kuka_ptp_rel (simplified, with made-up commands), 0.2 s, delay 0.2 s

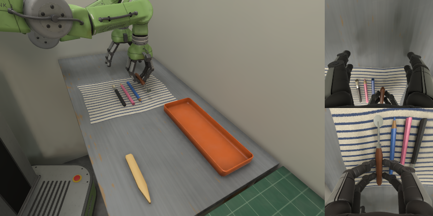R joints -46 39 25 27 144 111 -14, 485 219 48, 0 0 -100, -91 -40 0, 12, tips 18 -13 146, 18 15 146, -18 14 146, -18 -14 146. L joints 27 -16 47 85 115 154 -68, 405 360 59, 0 0 -100, 92 40 0, 126, tips 18 74 147, 18 -74 147, -18 -74 146, -18 74 146. Torso joints 715. Base. Camera 506 -495 448, 9 79 -61, 100 -6 7

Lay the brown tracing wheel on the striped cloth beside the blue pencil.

R: PTP_REL {A1 0.05, A2 1.44, A3 -2.96, A4 -0.62, A5 1.42, A6 -2.97, A7 1.38}
R: GRIP(0.0)
R: SET_thumb({thumb_x 0.0, thumb_y -6.7, thumb_z 2.8})
R: SET_index({index_x 0.0, index_y 10.5, index_z 4.0})
R: SET_middle({middle_x 0.0, middle_y 10.4, middle_z 4.0})
R: SET_ring({ring_x 0.0, ring_y -9.7, ring_z 4.0})
